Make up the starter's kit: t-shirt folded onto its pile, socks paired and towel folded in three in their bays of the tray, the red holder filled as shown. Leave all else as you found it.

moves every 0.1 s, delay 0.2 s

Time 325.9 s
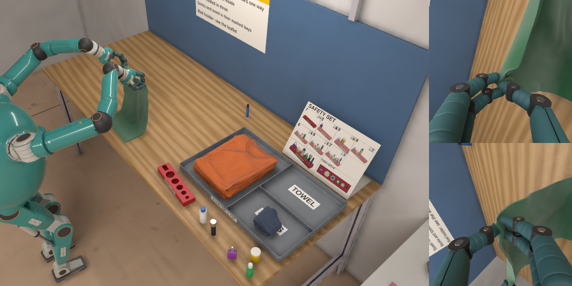C543 R410792685548569554438570466000t500494643i512507645m488507645e382771580 L380792726565569530459566437000t500505643i512491646m488500643e271770727

R513518510 L513517509500500498500
R513518509501501499500 L513518509501500498500
R512517509502500498500 L512518510501500498500
R512518509502500498500 L512518510501500498500
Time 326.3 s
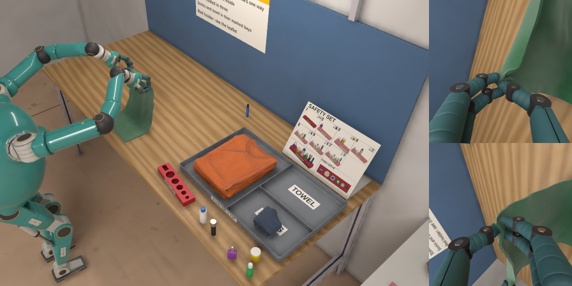C543 R416800689548568555438571466000t500494643i512507645m488507645e382776583 L386800730567568530461567437000t500505643i512491646m488500643e274775726

R513519509 L512519509
R512520509501500499500 L512519509501500498500
R512520509502500499500 L512520509
R512520509502500499500 L511520509501500498500
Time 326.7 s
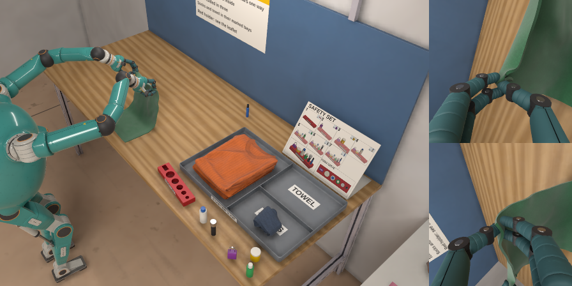C543 R422808693550566556440573468000t500494643i512507644m488507645e382781587 L391808734568566531462569438000t500505643i512491646m488500643e277780725

R512520508502500498500e499508507 L511519508
R511519508 L511520509501500498500
R511519508501500499500 L512519509
R512520508501500499500 L512520509501500498500
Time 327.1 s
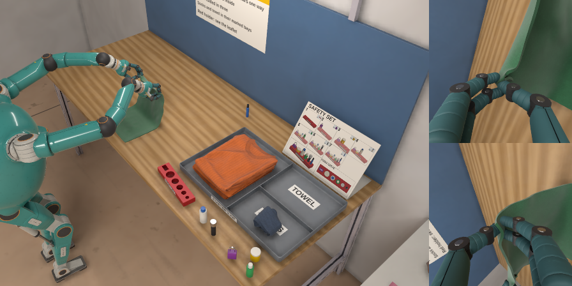C543 R427817697551564558441575470000t500494643i512507644m488507645e382786590 L397816738570564532464570439000t500505643i512491646m488500643e281785724

R512520508502500498500 L512519509
R512519509 L511519509501500498500
R512520509501500499500 L511519508
R511519508502500499500 L511520509501500498500
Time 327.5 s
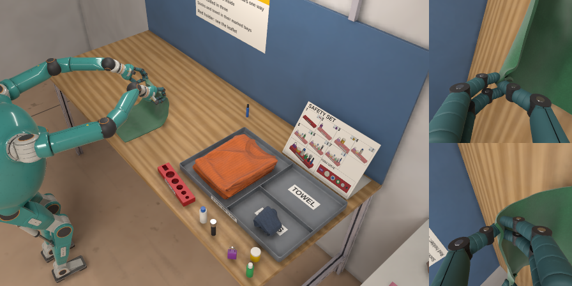C543 R433825701552562559442576471000t500494643i512507644m488507645e380791594 L402825742571562533465572439000t500505643i512491646m488500643e285791721

R511517507 L511518508
R510516507501501499500 L510516507501500499500
R507512506501501498500 L507511505
R505508503 L504508504501500499500
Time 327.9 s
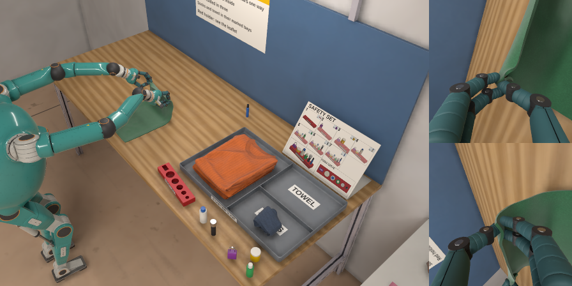C543 R438833705553560560443577472000t500494643i512507644m488507645e378796600 L407833746573560533467573440000t500505643i512491646m488500643e289796717

R503503501 L502504503
hold
L500500500
hold
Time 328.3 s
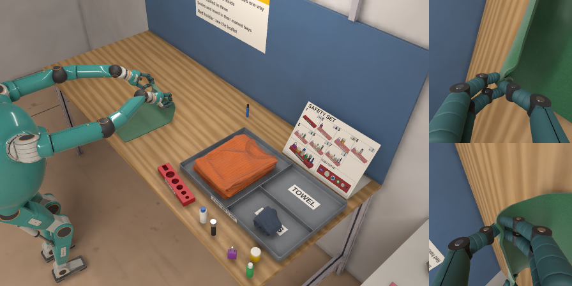C543 R439836706554559560444578473000t500494643i512507644m488507645e376799603 L409836747574559534468574441000t500505643i512491646m488500643e292798714

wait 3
R497501499500500501500 L498500498499500501500
R495501497498500502500 L495500497499500502500
R493501495497500503500 L493500495498500503500
R490501493496499503500 L491502493497500505500
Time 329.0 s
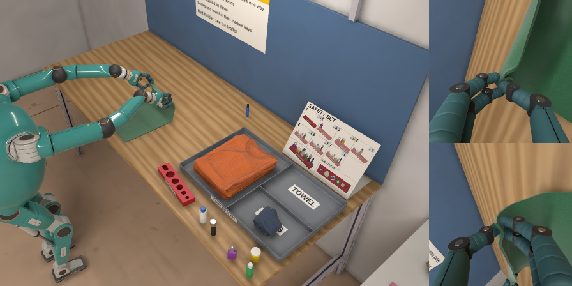C543 R439837706553560560443578473000t500494643i512507644m488507645e376799603 L408836747573560533467573440000t500505643i512491646m488500643e292798714

R490503492496500503500 L489503493497500505500
R490503492496500504500 L489503493498500505500
R489504492496500504500 L489504493498500505500
R490505493497500503500 L490505493498500504500
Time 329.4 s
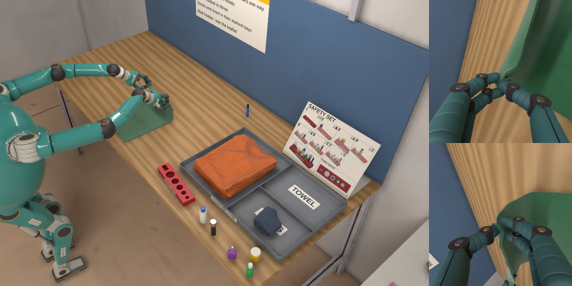C543 R434838703550565556440573469000t500494643i512507644m488507645e377797600 L404837744569566531462569438000t500505643i512491646m488500643e289797717

R490507493497500503500 L490507492498500503500
R490507493497500503500 L490508493498500503500
R491508493497500502500 L491508493499500504500
R491509493497499502500 L491509493499500504500
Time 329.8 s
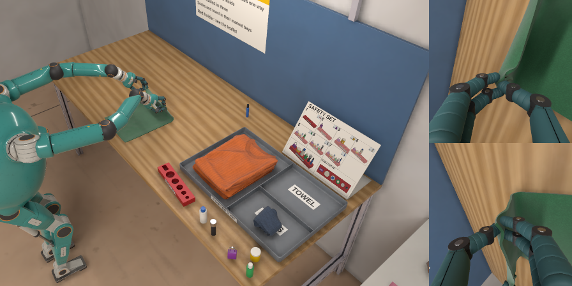C543 R430840699547570553436569465000t500494643i512507644m488507645e379797597 L399840741565570529459565436000t500505643i512491646m488500643e287796719

R491509493497500503500 L491509493498500504500
R491509493497500503500 L491509494498500503500
R491509493497500503500 L491509494498500503500
R492509494497500503500 L491509493498500504500
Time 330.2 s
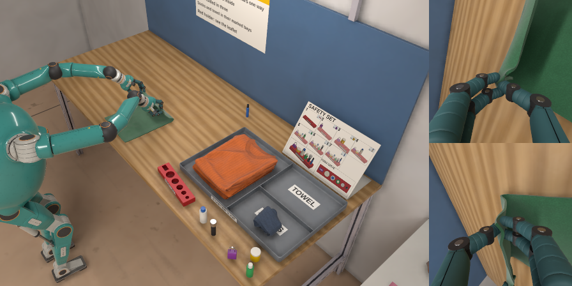C543 R426844696544574550434565462000t500494643i512507644m488507645e380798595 L395844738561574528455561435000t500505643i512491646m488500643e285797721

R492509494497500502500 L492509494499500504500
R492510494497500502500 L492510494499500503500
R491510494498500502500 L492510495498500503500
R492510494498500503500 L492510495498500503500
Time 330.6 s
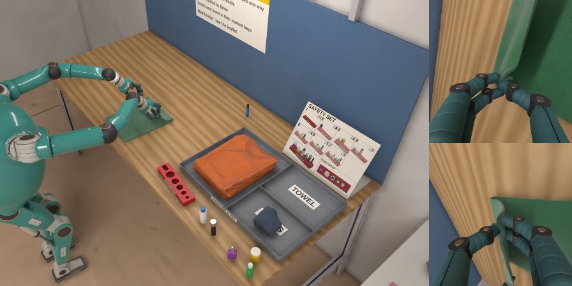C543 R422848693542578547432561459000t500494643i512507644m488507645e381798593 L391848735557578526452557434000t500505643i512491646m488500643e283797722

R493510494497500503500 L492510494499500503500
R493510494497500502500 L492511494499500503500
R492510494498500502500 L493511495498500503500
R493511494498500502500 L493510495498500503500
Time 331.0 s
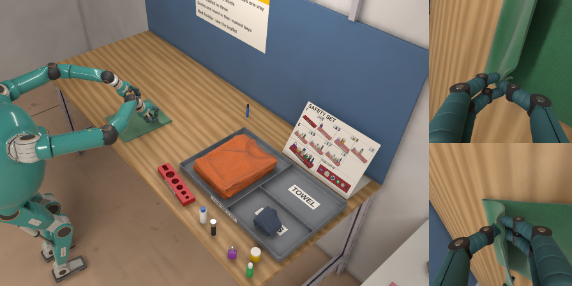C543 R418853691539581544430557457000t500494643i512507644m488507645e381800592 L388853732554581524450554433000t500505643i512491646m488500643e282799723

R493511495498500502500 L493510494499500503500
R493511495498500502500 L493511494499500502500
R494511495498500501500 L494511495499500502500
R494510496 L495510496
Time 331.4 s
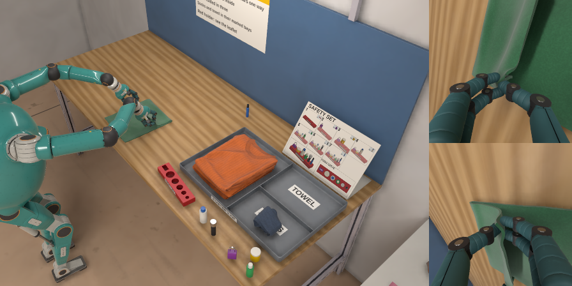C543 R415858688536583541428553456000t500494643i512507644m488507645e381801591 L384858730550584523447550431000t500505643i512491646m488500643e281800723

R496507497499500501500 L496507497500500501500
R497505498 L497505499500500501500
hold
hold
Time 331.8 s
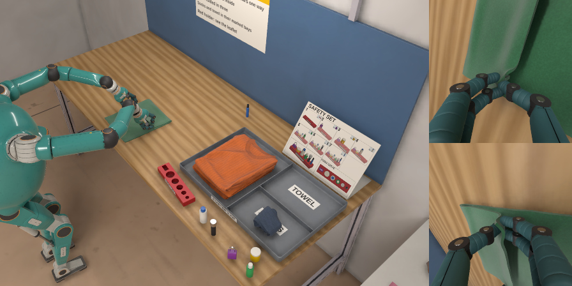C543 R413861687536585540427552455000t500494643i512507645m488507645e381803590 L382861728549585522447549431000t500505643i512491646m488500643e280802724

L500500500
hold
Ri500488495
Rt500510495i500493497m500492497 Lt500490495i500512495m500502499
Rt500499500i500501500m500501500 Lt500502499i500502498m500492502
Rt500491503i500507502m500507502 Lt500510502i500495500m500486504
Rt500490503i500508502m500508502 Lt500512502i500493500m500486503
Rt500490503i500508502m500508502 Lt500511503i500493501m500489503
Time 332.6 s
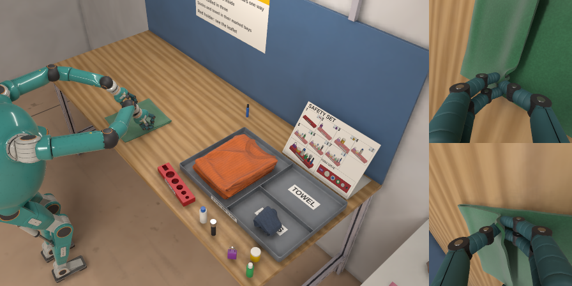C543 R413862687535585540427551455000t500493643i512508645m488508645e381803590 L382862728548585522446549431000t500506643i512491646m488497643e280802724

Rt500496501i500503501m500504501 Lt500505501i500496500m500495501
Rt500499500i500501500m500501500 Lt500501500i500499500
Lt500499500
hold
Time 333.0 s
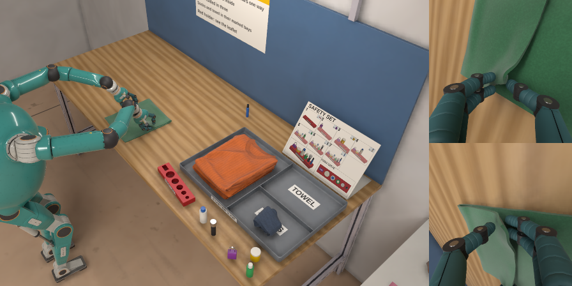C543 R413862686535585540427551455014t500484646i512515647m488515647e381803590 L382862728548585522446549431015t500516646i512485646m488485647e280802724

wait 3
R500499499 L499499500
Rt500499500i500501500m500501500 Lt500501500i500499500m500499500
R499498499 L499498499
R498498498t500497500i500503500m500503500 L498498499t500503500i500497500m500497500
R496497496499500501500i500503500m500503500 L495497498499500501500
R494496494t500497500i500503500m500503500 L493496496t500504500i500496500m500496500
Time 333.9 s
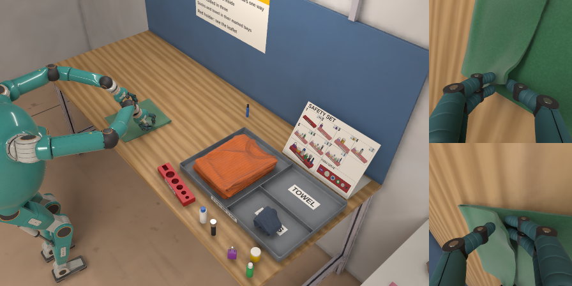C543 R413861686535585540427551455015t500483646i512516647m488516647e382803589 L382861728548585522446549431016t500517646i512484646m488484647e280801724

R493493494498499502500t500497500i500503500m500503500 L492493495499501503500
R492490494497500503500t500497500i500503500m500503500 L491490494499502504500t500504500i500497500m500496500
R491485494496500504500t500497500i500503500m500503500e501486500 L491485494499503505500
R490482494495500504500t500497500i500503500m500503500 L490483494499503507500t500503500i500497500m500497500
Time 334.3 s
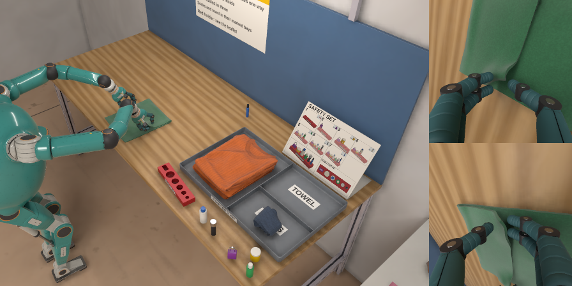C543 R410859684534586538426549454022t500480646i512519647m488519647e382801587 L379860727546586521445546431023t500521646i512481646m488481647e278800725

R489481493494500504500 L489481493498503507500
R488483493494500505500 L489483492498503507500
R488484493494499505500 L489484492498503508500
R487486494494499506500 L489486491497503509500
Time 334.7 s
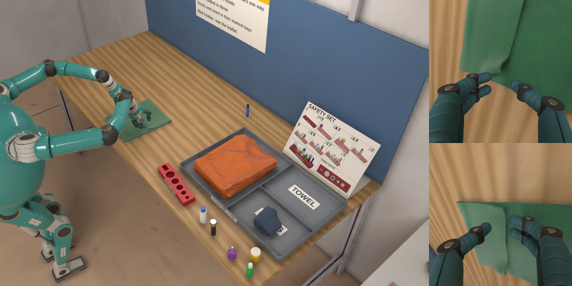C543 R406852681529590532424542450028t500476646i512522647m488522647e383796587 L374852724539590517438540433030t500524646i512478646m488478647e277795726

R487487493493499506500 L488487491497502508500
R486487493493499506500 L488487490497502508500
R485488493493499505500 L487488490497503508500
R485488493494499505500 L487488489496503508500
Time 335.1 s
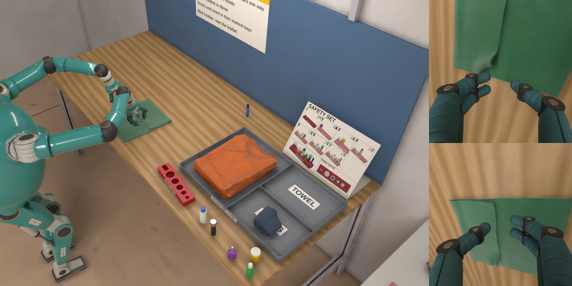C543 R400846677520595523421530446029t500476646i512523647m488523647e382791589 L369846720529595513431530434031t500524646i512477646m488477647e278790726

R485488493494500506500 L487489489496503509500
R484490492493500506500 L487490488497503509500
R483490493493499506500 L486490487497503508500
R482491493494499506500 L485491488497502508500
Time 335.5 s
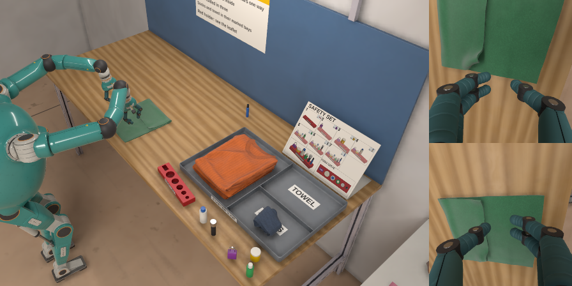C543 R393841674512598514420518443029t500476646i512523647m488523647e382788591 L362841715517598507425518436031t500524646i512477646m488477647e279786725

R483492493494499505500 L486492489497502507500
R484494493494499504500 L488494489497502507500
R488496495496500504500 L491495491498502506500
R492498496497500503500 L494497494
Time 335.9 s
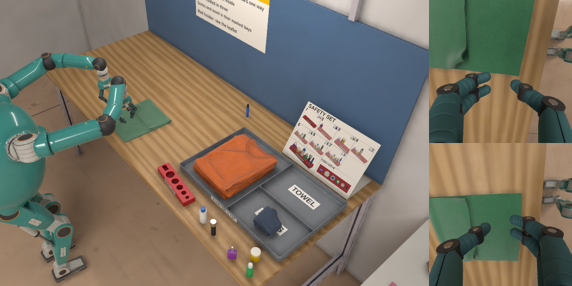C543 R385837670504600505419506441029t500476646i512523647m488523647e381786593 L356837709506600502421506439031t500524646i512477646m488477647e279784724

R496499498 L497499497499500502500
hold
R500500500 L500500500500500500500
L500500500
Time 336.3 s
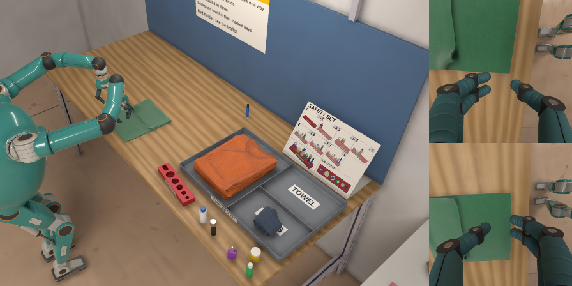C543 R381835668500600500420500441029t500476646i512523647m488523647e380785594 L353835707500600500420500440031t500524646i512477646m488477647e280783724

hold
hold
B507500500
B518500500
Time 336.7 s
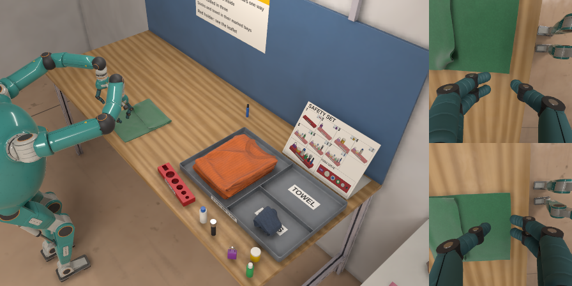C543 R381835668500600500420500441029t500476646i512523647m488523647e380785594 L353835706500600500420500440031t500524646i512477646m488477647e280783724

B531501499
B543501499
B552501499
B558501499
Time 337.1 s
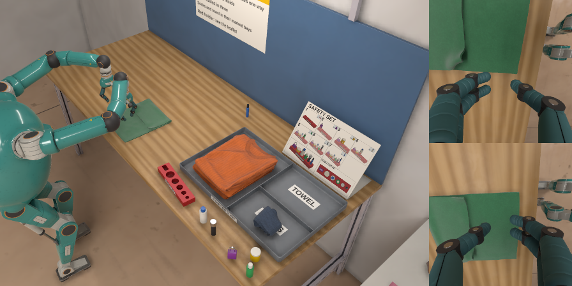C543 R388835674500600500419500441029t500476646i512523647m488523647e386785598 L360835712500600500420500441031t500524646i512477646m488477647e285783728

B561501499
B562501498
B560501498
B556501499
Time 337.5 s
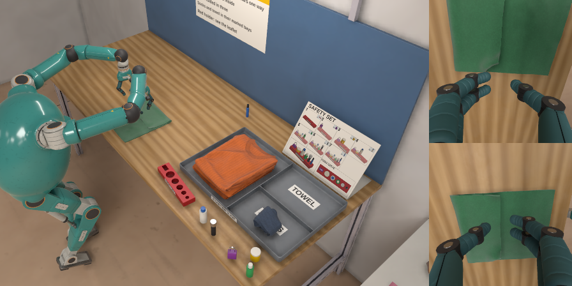C543 R409835690500600500419500441029t500476646i512523647m488523647e405785613 L381835728500600500419500441031t500524646i512477646m488477647e305783744

B549501499
B539501499
B527501500
B515501500
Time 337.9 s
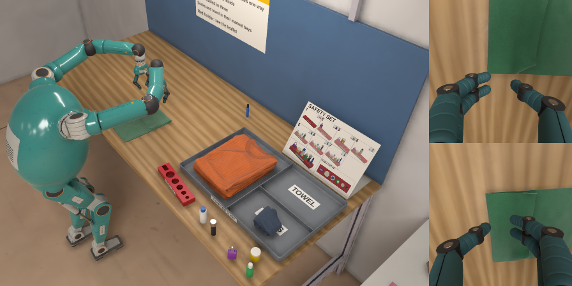C543 R430836705500600500419500441029t500476646i512523647m488523647e428785630 L402836744500600500419500441031t500524646i512477646m488477647e329783761

hold
hold
hold
hold
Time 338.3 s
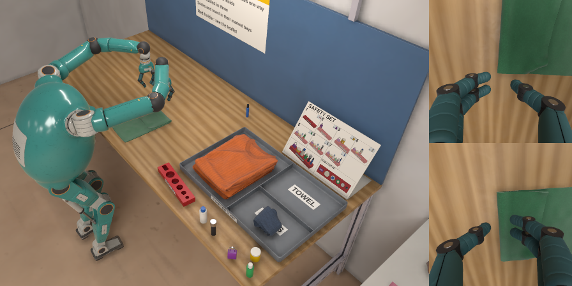C543 R432835707500600500419500441029t500476646i512523647m488523647e431785632 L405835746500600500419500441031t500524646i512477646m488477647e332783764

hold
hold
hold
R500505500 L500505499
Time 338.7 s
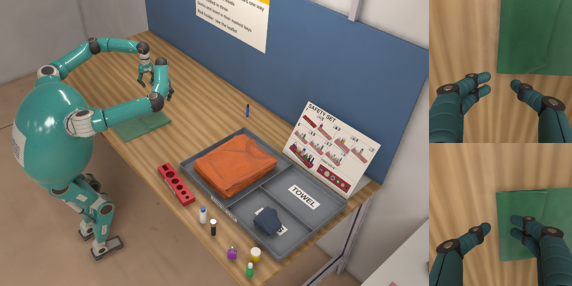C543 R433836707500600500419500441029t500476646i512523647m488523647e431785632 L405836746500600500419500441031t500524646i512477646m488477647e332783764

R500512500499500501500 L501512499499500501500
R501519500498500502500 L502520499498500502500
R501523501498500503500 L502523499498500503500
R501527501498500503500 L502526499498500503500
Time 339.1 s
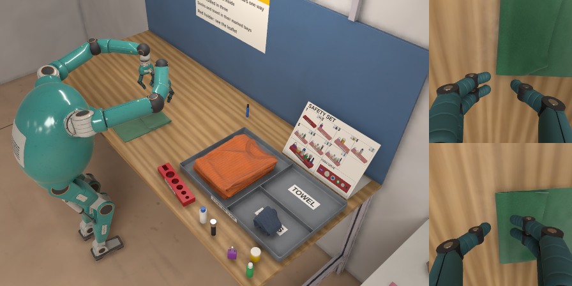C543 R433839707499600499419498441029t500476646i512523647m488523647e431786633 L405839745499600499419499441031t500524646i512477646m488477647e332785764

R501528500499500502500 L502528499498500502500
R501528500499499502500 L502528498498500502500
R500528500498499503500 L502528498498500503500
R501526501498500503500 L502526498499500503500
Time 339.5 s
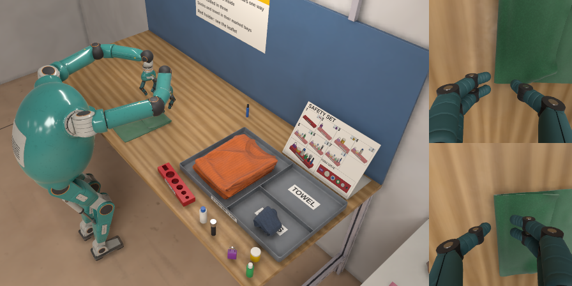C543 R433851707495600496419494441029t500476646i512523647m488523647e431792634 L406851745495600496419493441031t500524646i512477646m488477647e335791762

R501523501498500502500 L501523499499500502500
R500517500499500501500 L501517499499500501500
R500512500 L500512499499500501500
R501506500500500500500 L501505499
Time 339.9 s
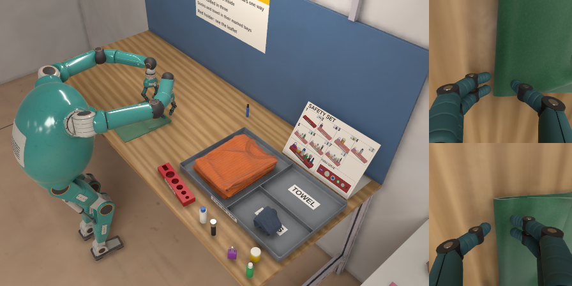C543 R433862707491599493420488441029t500476646i512523647m488523647e429799637 L406862744491599493420489441031t500524646i512477646m488477647e338797760

L500502500
R500500500
hold
hold
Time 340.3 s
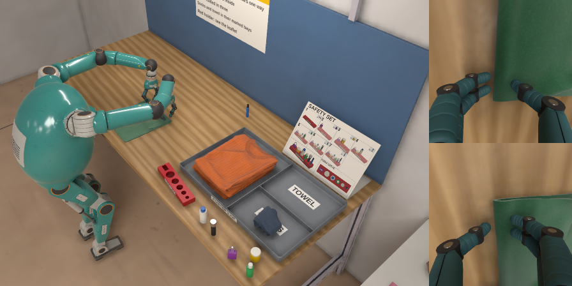C543 R433864708491599493420488441029t500476646i512523647m488523647e429800637 L407864744490599493420488442031t500524646i512477646m488477647e338799759

R500502500 L501502500
R500503500 L501503500
R500503500 L500503500
hold
hold
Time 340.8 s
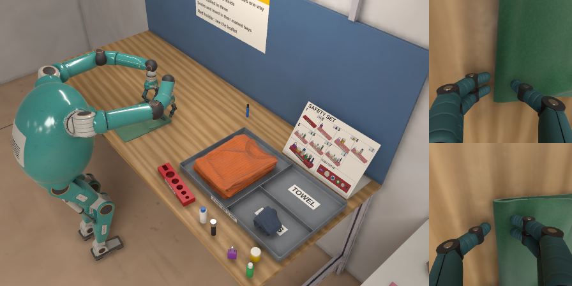C543 R433864708491599493420488441029t500476646i512523647m488523647e429801637 L407865744490599493420488442031t500524646i512477646m488477647e338799759

Rm500501500 L500500500
Rt500500499
R500502500 L500502500
R500503500 L500503500
R500503500i500501500 L500503500
hold
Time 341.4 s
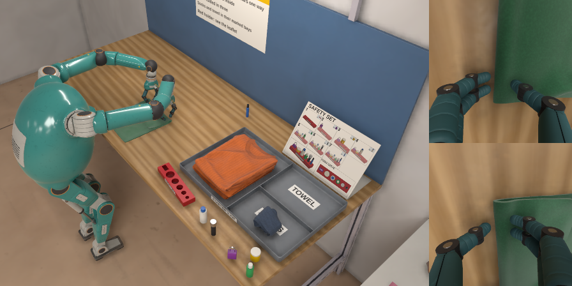C543 R433865708491599493420488441030t500476645i512523647m488523647e429801638 L407865744490599493420488441031t500524646i512477646m488477647e338799759

Rt500499501
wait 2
L500502500
R500504500 L500503500
Ri500500501
L500503500i500500501
hold
Rt500498501
Rt500500501i500499500 Lt500499499
R499504499t500504499i500496499m500497499 Lt500495499i500502500m500503500
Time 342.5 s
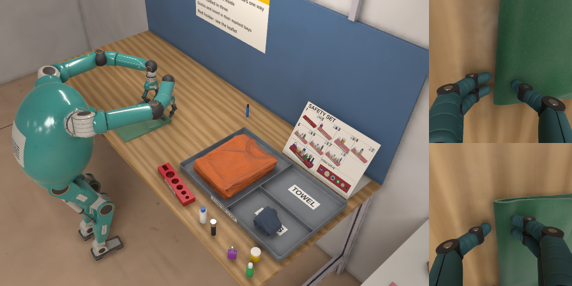C543 R434865708491599493420489441029t500477645i512523647m488523647e429801638 L407866744491599493420488441030t500524646i512478646m488477646e338800759

Rt500507498i500494498m500494499 L499503499t500492498i500505499m500505499
R498504499t500510497i500491498m500492498 L498503499t500489497i500508498m500508498
R498503498t500508497 L498503499t500486495i500511497m500511497
Rt500508497i500492498m500493498 L498502499t500487496i500510497m500510497
R500503499i500494499m500494499 Lt500491497
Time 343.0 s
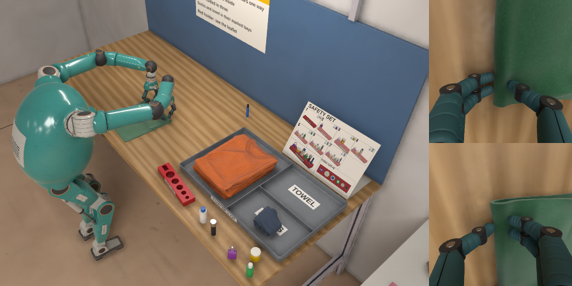C543 R433865707491599493420488441016t500484643i512518645m488518645e429801637 L406866743491599493420488441018t500517644i512483645m488482645e338800759

R499502499t500505499i500495499 L499501500t500495499i500505499m500506499
R499502499t500506499i500494499m500495499 L499501499t500498500i500502500
R499502499t500506499m500495499 L499501499t500499501m500503500
R499502499t500506498i500494499m500494499 L499501499t500498500i500502500m500504499
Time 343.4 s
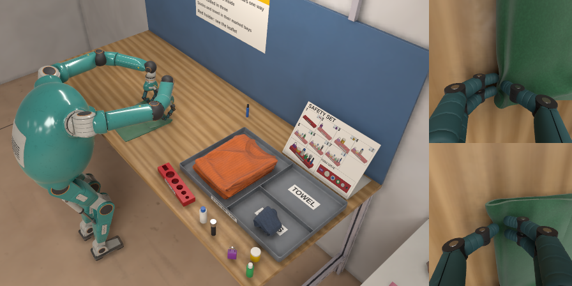C543 R432865707491599493420488441005t500490642i512512644m488513644e429801637 L406866743490599493420488441003t500509641i512490644m488488644e338800760

R499503498i500494499 L498501499t500498500
R499503498t500506498i500493499m500494499 L498502499t500496499i500504499m500505498
R499503498 L498502499t500495499i500505499m500507498
R499503498t500509497i500492498m500492498 Lt500493497i500507498m500509497
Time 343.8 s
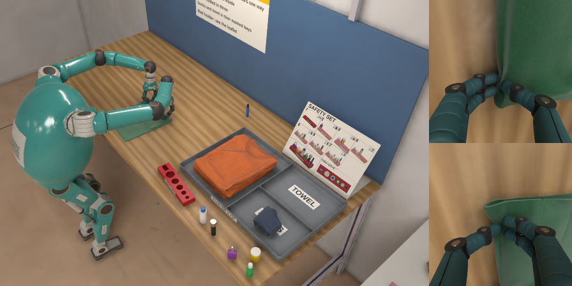C543 R432865707491599493420489441002t500492642i512510644m488511644e430801636 L405866742491599493420488441003t500508642i512489644m488488645e337800760

R498503498t500510496i500492497m500492497 L498502499t500491496i500509497m500511496
Rt500512495i500490496m500490496 Lt500488495i500511496m500512496
R499503498t500512494 Lt500487494i500512495m500513495
R499503498t500514493i500489495m500488495 L499501500
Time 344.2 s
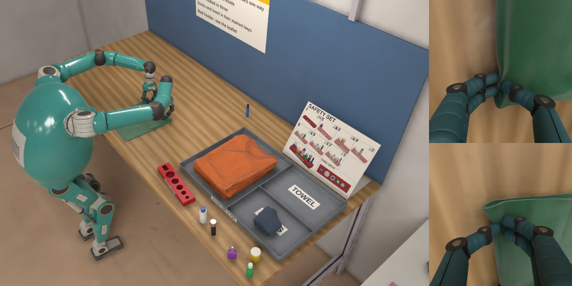C543 R431865706491599493420489441001t500492643i512509645m488510645e430801636 L404866742491599493420488442001t500508642i512490645m488489645e337800760

Rt500515493i500488495m500487495 Lt500486493i500513495m500514494
L499502500
Rt500515492
Rt500516492i500487494 Lm500515494
R500504499m500486494
hold
Lt500485493
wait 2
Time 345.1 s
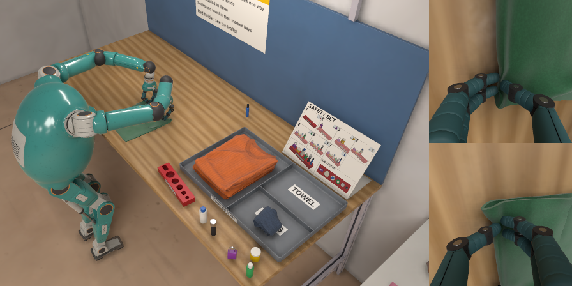C543 R431865706491599494420489441000t500492643i512509645m488510645e430801635 L404866742491599493420488441000t500507642i512491645m488489645e336800760

R499501499 L499499500i500514494
R499498498 L498497499501500499500t500485492
R498495498501500499500 L498493499m500516493
R497491497502500498500 L498489499501500498500
R497488497501500497500 L497488498502500498500
R497487498501500498500 L497488498502500498500
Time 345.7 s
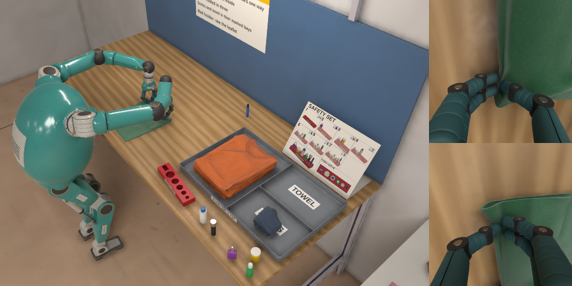C543 R430864706491599494420489441000t500493643i512508645m488510645e430800634 L404865742491599494420489441000t500507643i512491645m488489646e336799761

R497488498502500498500 L498488498501500498500
R497488498502500498500 L498487498501500498500
R498488498501500498500 L497487498502500498500
R498488498501500498500 L497488498502500498500
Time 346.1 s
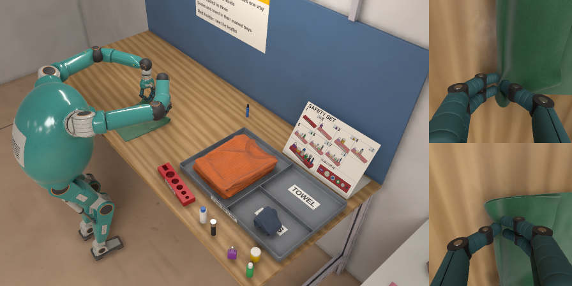C543 R429858704495600497420494441000t500493643i512508645m488510645e432797631 L403859741495600496419494441000t500507643i512490645m488490646e333796763

R497489498502500498500 L498490498501500498500
R498490499 L498490498501500498500
R499492499501500499500 L498492498
R499495499 L499495500501500499500
